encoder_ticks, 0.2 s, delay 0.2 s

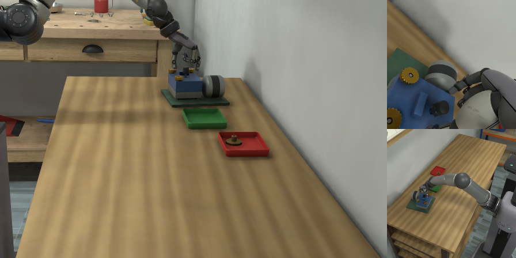R joints 149 24 -83 105 55 -17 -25, 148 -640 109, 1 0 -100, -13 -99 0, 37, tips 13 6 104, 13 73 105, 6 37 63, -8 34 55. Torso joints 714. Base. Camera -1633 -618 549, 94 -3 -34, -1 -100 4
3742,2319,1105,3248,2678,1850,1761,37,13,6,104,13,73,105,6,37,63,-8,34,55,714,0,0,2048

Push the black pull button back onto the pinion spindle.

3707,2219,1001,3225,2631,1680,1820,37,13,6,104,13,74,105,6,37,63,-8,34,55,714,0,0,2048
